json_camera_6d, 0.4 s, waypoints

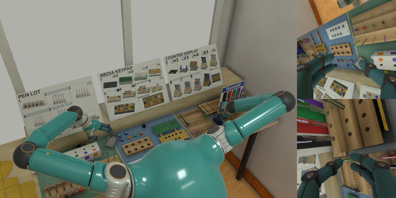R 449 76 1679, 1 14 99, 16 98 -14, 14, tips 0 -16 145, 12 15 147, -12 15 147. L -224 188 1395, 44 53 73, -88 41 24, 50, tips 0 34 145, 12 -33 147, -12 -32 146. Base. Camera 1259, 0 -78 -63
{"right": {"position": [0.449, 0.076, 1.679], "rotation": [0.986, -0.164, 0.012, 0.164, 0.976, -0.142], "gripper": 0.014, "thumb": [0.000, -0.016, 0.145], "index": [0.012, 0.015, 0.147], "middle": [-0.012, 0.015, 0.147]}, "left": {"position": [-0.224, 0.188, 1.395], "rotation": [0.167, 0.747, -0.644, -0.881, 0.407, 0.244], "gripper": 0.050, "thumb": [0.000, 0.034, 0.145], "index": [0.012, -0.033, 0.147], "middle": [-0.012, -0.032, 0.146]}, "base": [0.000, 0.000, 0.000]}

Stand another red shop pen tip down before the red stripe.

{"right": {"position": [0.405, 0.115, 1.679], "rotation": [0.930, 0.356, -0.094, -0.357, 0.807, -0.470], "gripper": 0.014, "thumb": [0.000, -0.015, 0.145], "index": [0.012, 0.015, 0.147], "middle": [-0.012, 0.014, 0.146]}, "left": {"position": [-0.224, 0.188, 1.395], "rotation": [0.167, 0.747, -0.644, -0.881, 0.407, 0.244], "gripper": 0.050, "thumb": [0.000, 0.034, 0.145], "index": [0.012, -0.032, 0.146], "middle": [-0.012, -0.033, 0.146]}, "base": [0.000, 0.000, 0.000]}
